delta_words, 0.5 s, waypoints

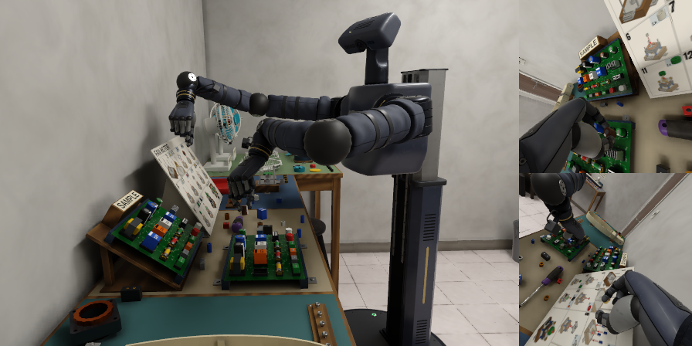R -235 138 1143, 0 100 0, -2 0 -100, 8, tips 15 31 124, 15 63 126, 7 44 74, -10 40 66, -21 39 59. L -51 289 914, 9 99 -13, 81 1 59, 5, tips 15 -33 124, 16 -62 125, 6 -44 64, -10 -41 57, -22 -41 52. Base. Camera 401, -1 21 98, 100 3 0

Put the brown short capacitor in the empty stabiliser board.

R right 0t500500500i500500500m500500501r500500501l500500500 L left 10 down 35 near 51 tipnear 1 ccw 21 tipright 1 close 5t500493498i501506498m500500500r500500500l501501500 B500500500
